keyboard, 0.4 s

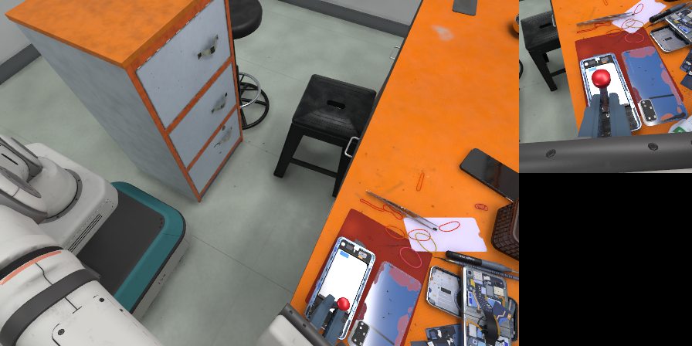R 102 435 9, 52 64 57, 74 0 -68, 8. Camera 516, -1 88 47, 100 1 0

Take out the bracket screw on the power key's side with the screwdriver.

> r6 x8
